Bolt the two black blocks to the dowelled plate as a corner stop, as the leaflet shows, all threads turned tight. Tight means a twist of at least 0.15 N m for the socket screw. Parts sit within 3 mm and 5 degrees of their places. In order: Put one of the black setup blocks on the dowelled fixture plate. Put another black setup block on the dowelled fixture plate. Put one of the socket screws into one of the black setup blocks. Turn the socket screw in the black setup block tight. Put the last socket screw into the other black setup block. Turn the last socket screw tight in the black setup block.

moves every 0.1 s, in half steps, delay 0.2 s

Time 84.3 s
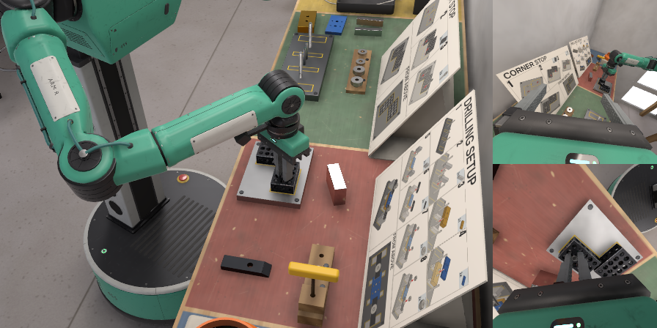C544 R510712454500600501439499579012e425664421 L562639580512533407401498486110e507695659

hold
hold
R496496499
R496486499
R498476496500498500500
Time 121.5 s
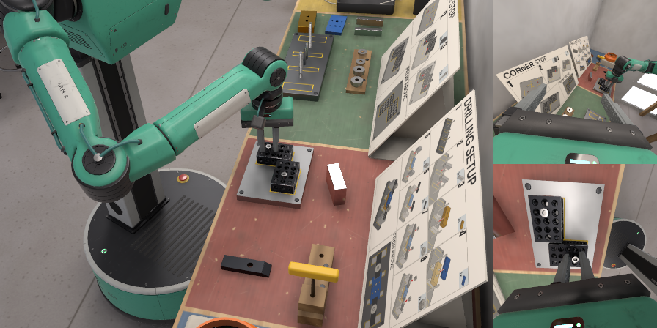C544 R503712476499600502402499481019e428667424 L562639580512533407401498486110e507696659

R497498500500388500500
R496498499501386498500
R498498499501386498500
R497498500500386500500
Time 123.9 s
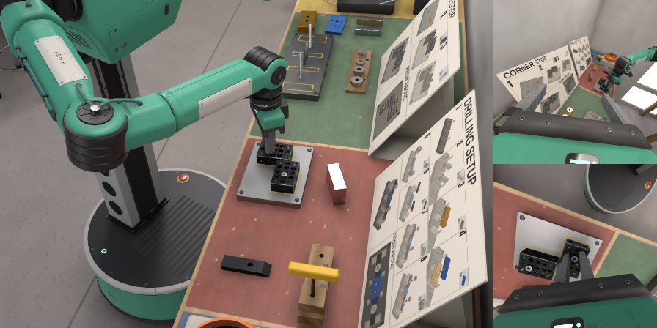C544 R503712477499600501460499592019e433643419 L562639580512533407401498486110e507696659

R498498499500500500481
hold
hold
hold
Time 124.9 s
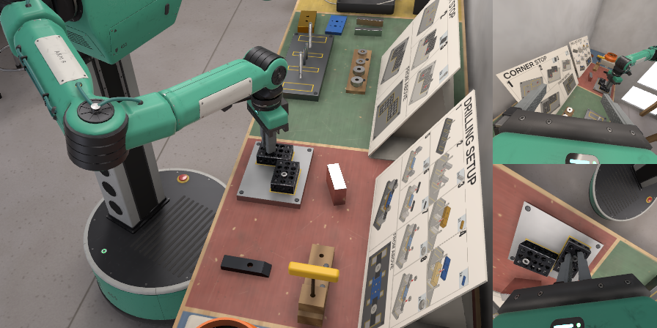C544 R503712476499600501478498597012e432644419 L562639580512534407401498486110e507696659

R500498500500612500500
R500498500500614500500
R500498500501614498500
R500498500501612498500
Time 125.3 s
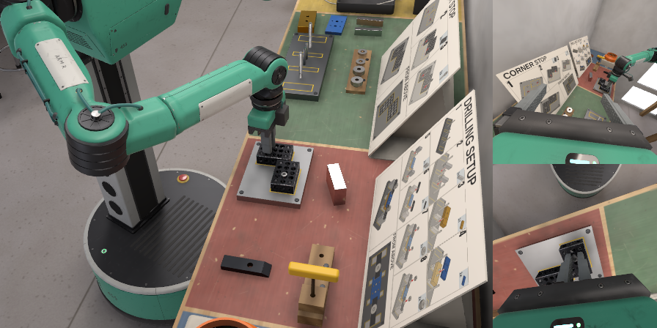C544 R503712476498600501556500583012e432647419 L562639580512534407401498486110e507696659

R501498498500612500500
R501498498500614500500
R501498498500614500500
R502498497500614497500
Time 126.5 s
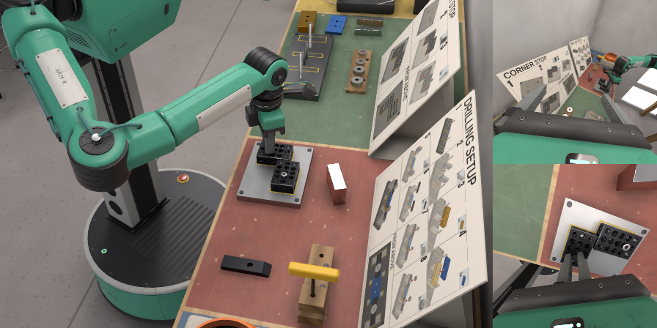C544 R502712477497600502504502400012e429660422 L562639580512533407401498486110e507695659

R499496494498614499500
R499496494500614500500
R499496494500614500500
R498496496500614500500
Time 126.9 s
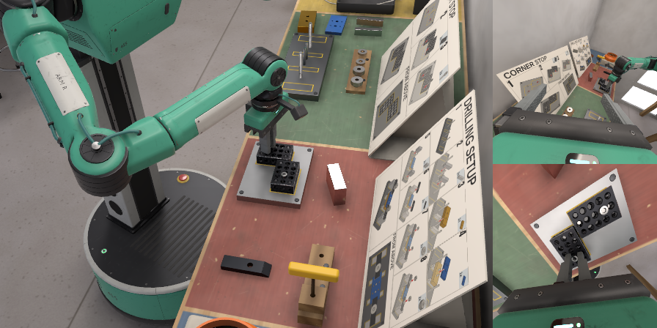C544 R502712477498600502429500430012e428665423 L562639580512533407401498486110e507695659

R498496496497614500500
R498496496499612502500e500520510
R498496496500612500500
R498496496500606500500
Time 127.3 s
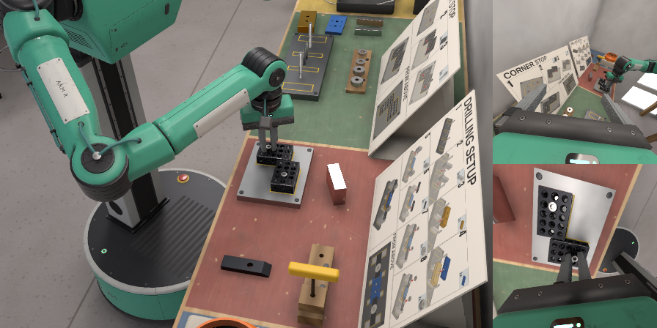C544 R502712477499600502400499506012e427670425 L562639580512533407401498486110e507695659

R498496496500568500500
R498496496500526500500
hold
hold
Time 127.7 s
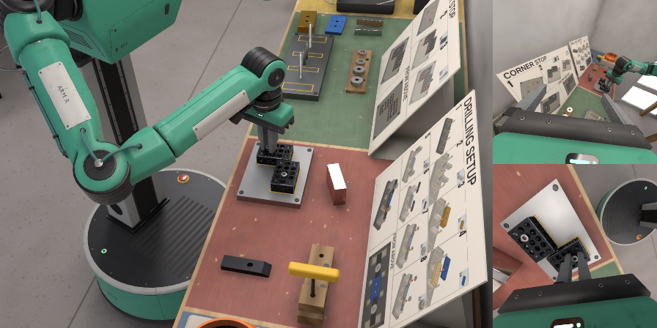C544 R502712477499600502421498561012e427674427 L562639580512533407401498486110e507695659

R498496496500500500510
R498496496500500500507
R497496500500492500500
R497498500498452499500
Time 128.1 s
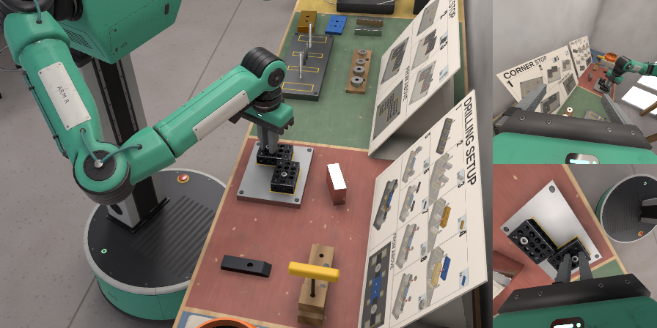C544 R502712476499600502422498562020e427674427 L562639580512533407401498486110e507695659

R498498499498410499500
R498498499498390499500
R498498499500388500500
R498500499500386500500
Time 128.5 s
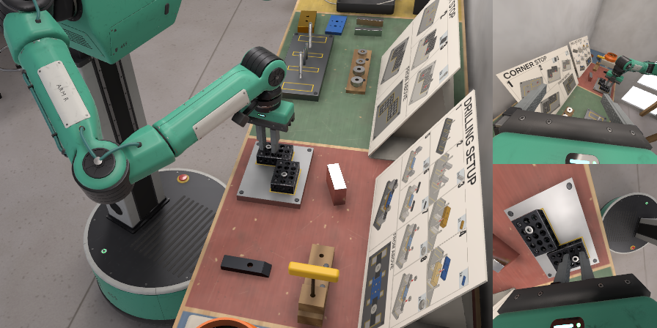C544 R503712476499600502403499523019e428669425 L562639580512533407401498486110e507695659

R497498500500386500500
R497498500498386499500
R497498500500388497500
R497498500501388498500
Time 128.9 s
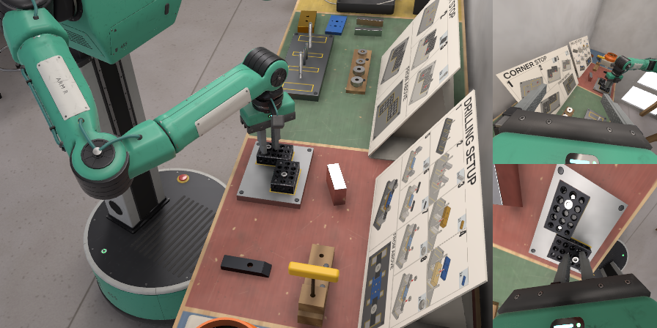C544 R503712476498600502417500444019e429663423 L562639580512533407401498486110e507695659

R496498499500386500500
R498498499500386500500
R498498499500386500500
R497498500500388500500
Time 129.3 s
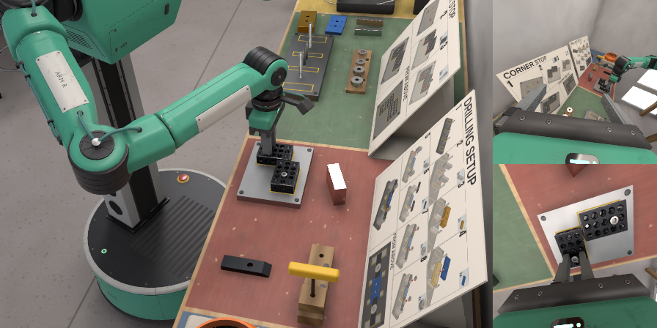C544 R503712476498600502486501401019e430658421 L562639580512533407401498486110e507695659

R496498499501388498500
R496498499501386498500
R497498500501386498500
R497500500498386499500
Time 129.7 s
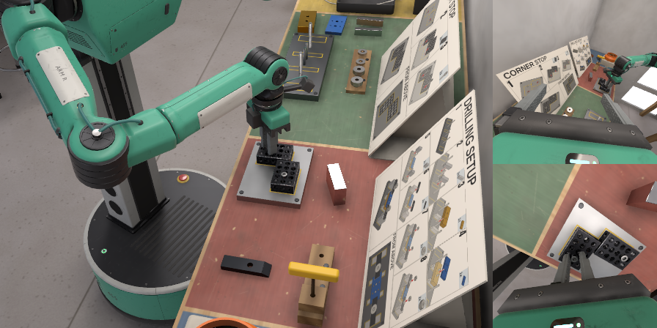C544 R503712476498600502564502423019e430654420 L562639580512533407401498486110e507695659

R498498499498388499500
R497498500500388500500
R497498500500386500500
R497498500500386500500
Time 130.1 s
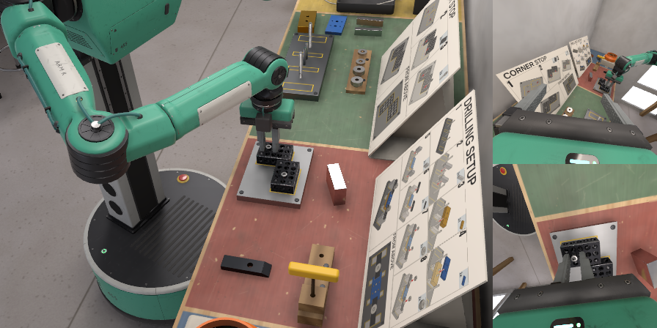C544 R503712476499600501600501496019e431650420 L562639580512533407401498486110e507695659

R497498500500388500500
R497498500500388500500
R497498500500386500500
R497498500500386500500
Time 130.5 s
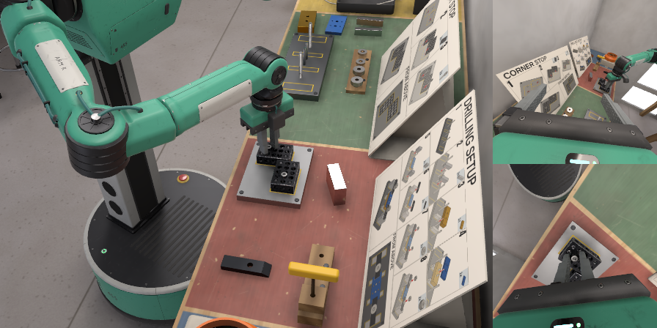C544 R503712476499600501570500571019e432646419 L562639580512533407401498486110e507695659

R497498500500386500500
R496498502500388500500
R496498502500394500500
R496498499500432500500
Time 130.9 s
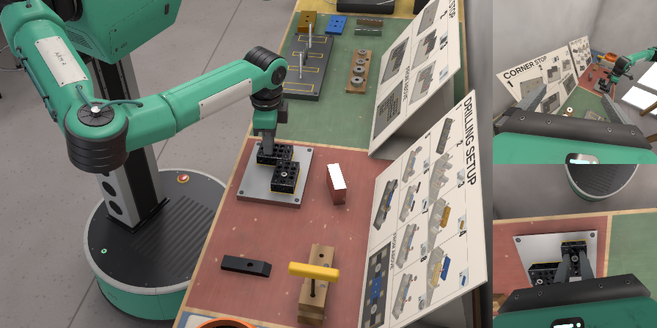C544 R503712477499600501494499600019e433643419 L562639580512533407401498486110e507695659

hold
hold
R497498500500500500481
hold
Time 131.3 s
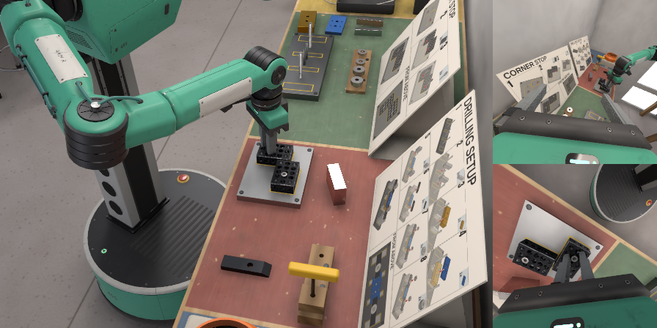C544 R503712477499600501456498590019e433642419 L562639580512533407401498486110e507695659

hold
hold
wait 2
R497498500501546498500
R499498502501594498500
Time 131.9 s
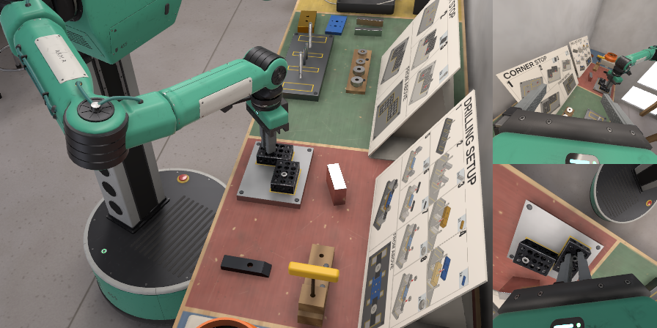C544 R503712476499600501456498590012e433642419 L562639580512534407401498486110e507695659

R499498502500612500500
R500498500500612500500
R500498500500614500500
R500498500501614498500
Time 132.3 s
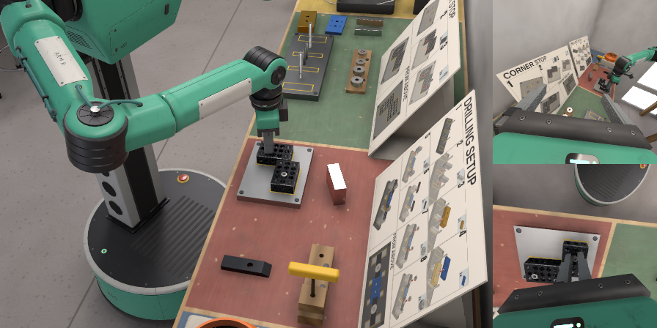C544 R503712476499600501518499598012e432645419 L562639580512534407401498486110e507695659

R501498498501614498500
R501498498500614500500
R501498498500614500500
R502498497500614497500
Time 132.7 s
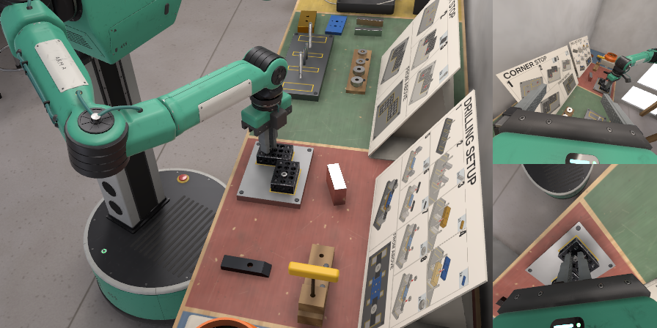C544 R503712476498600501585501553012e432649420 L562639580512533407401498486110e507695659

R501496498500614497500
R501496498501614498500
R501496498501614498500
R502496497498616499500e499510502
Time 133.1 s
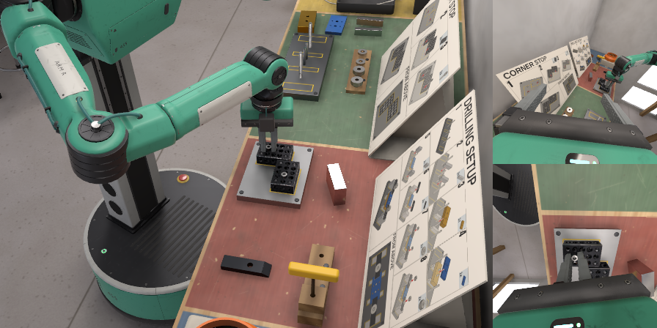C544 R502712476498600501596502474012e431653420 L562639580512534407401498486110e507695659

R502498497498616499500
R501498496498616499500
R499498494498616499500
R499498494500616500500
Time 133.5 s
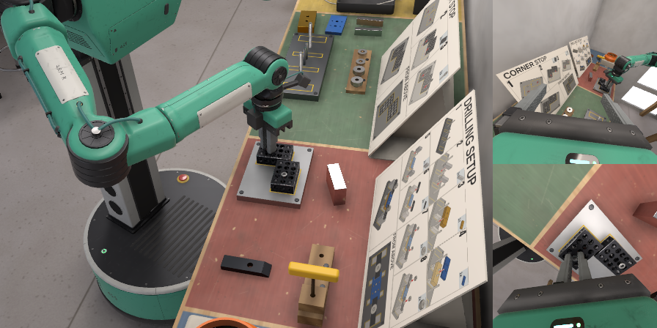C544 R502712477498600502545503411012e430656421 L562639581512533407401498486110e507695659

R499498494500614500500
R496498495498616499500
R496498495498616499500
R498498496500616500500
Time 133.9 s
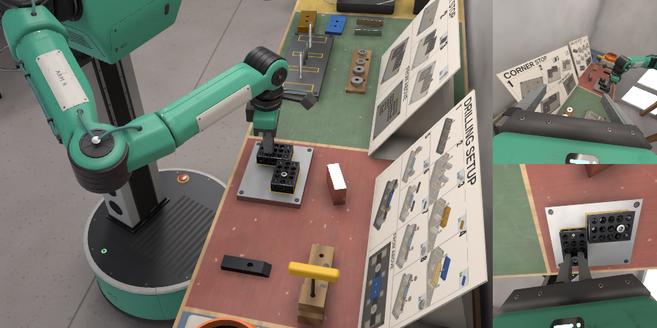C544 R503712477498600503465502406013e429661422 L562639580512533407401498486110e507695659

R497498498499614502500
R496498499499614502500e499520509
R494498501500614500500
R497498500500616500500
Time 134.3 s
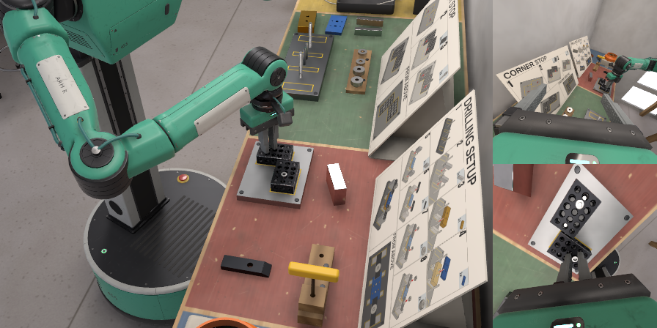C544 R502712476499600502407499463012e428666424 L562639580512534407401498486110e507695659

R497498500502614501500
R499498502502606501500
R500498500500568500500
hold
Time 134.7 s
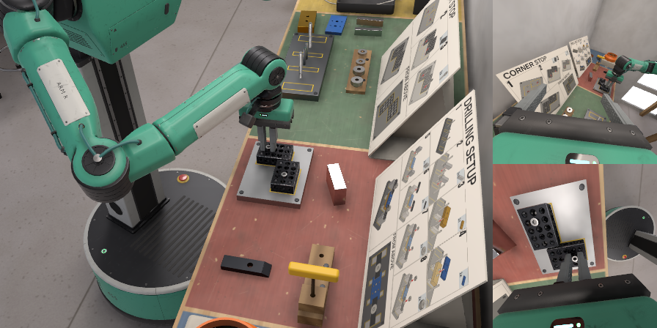C544 R502712476499600502410498544011e427672426 L562639580512533407401498486110e507695659

R498498499501506498500
hold
hold
R498498499500500500513
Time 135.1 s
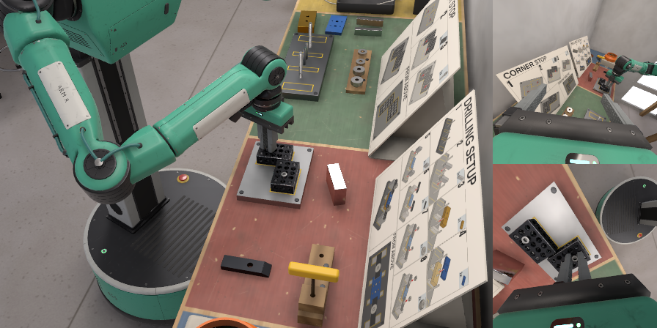C544 R502712477499600502421498561011e427673427 L562639580512533407401498486110e507695659

hold
hold
hold
R497496500
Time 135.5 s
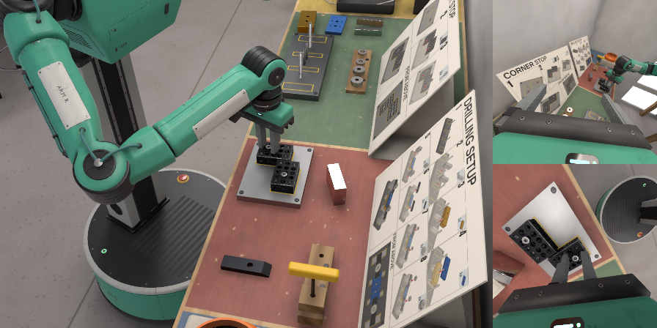C544 R502712476499600502421498561024e427673427 L562639580512533407401498486110e507695659

R497486500
R497472500498498499535
R493452500496492492500
R487438501493484485500
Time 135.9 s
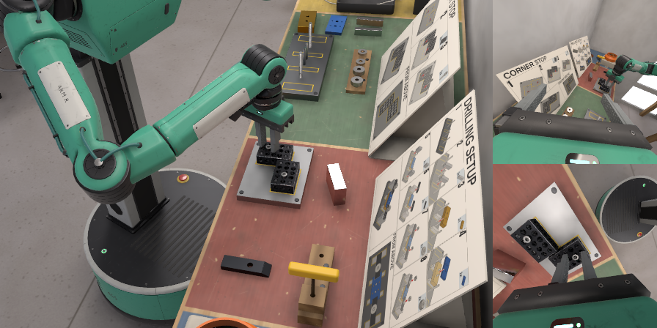C544 R502709477499600502421498561024e428672426 L562639580512533407401498486110e507695659

R483434500491478481500
R482440502491474479500e484466474
R482442502489472477500
R482442502489470477500
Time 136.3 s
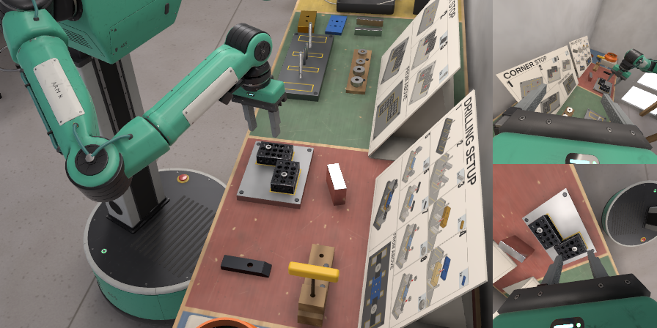C544 R500696477512599497413512548059e426666422 L562639580512533407401498486110e507696659

R483444503489472477500
R484452501491476481500
R487462501493484485500
R492474501495488489500
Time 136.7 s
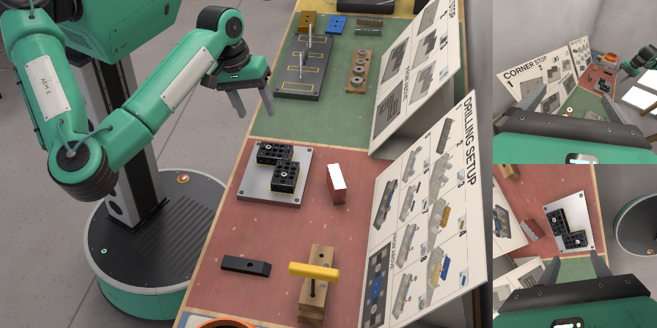C544 R497685477529595494409530528059e421660417 L562639580512533407401498486110e507696659

R493484503497492493500
R496488499498496496500
R496492499500498497500
R496494499
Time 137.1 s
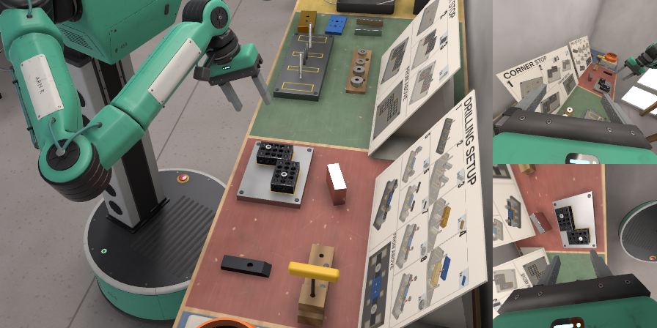C544 R496681478535594493409535522059e420659416 L562639580512533407401498486110e507696659

R496498499500498500500
hold
hold
R497498500
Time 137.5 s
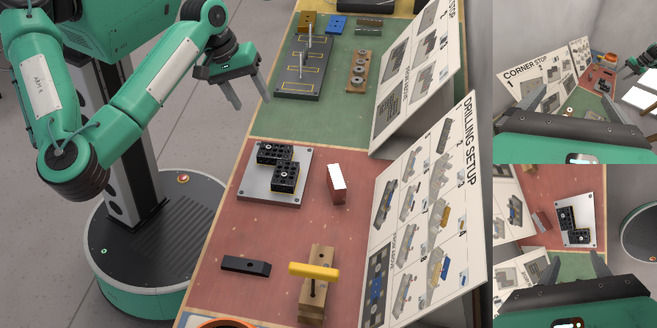C544 R496680478535593494409536521059e419658416 L562639580512533407401498486110e507696659

hold
hold
hold
hold
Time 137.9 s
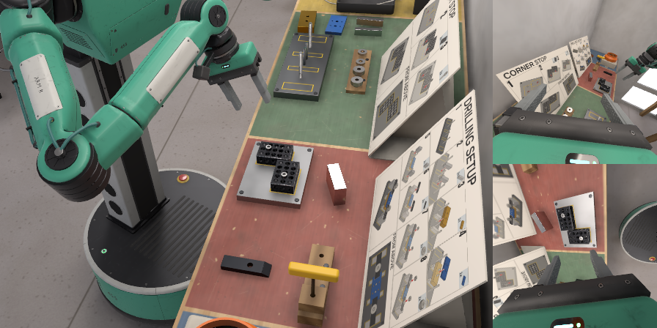C544 R496680478535593494409536521059e419658416 L562639580512533407401498486110e507696659

hold
hold
hold
hold
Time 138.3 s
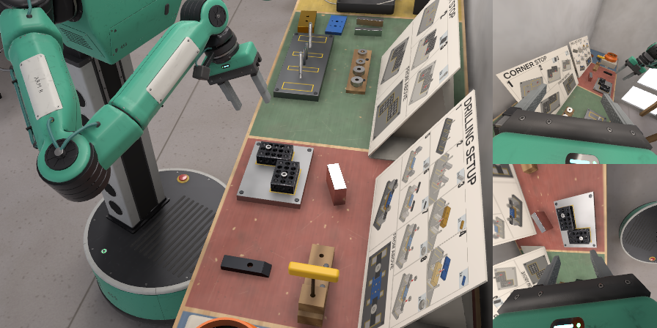C544 R496680478535593494409536521059e419658416 L562639580512533407401498486110e507696659

done
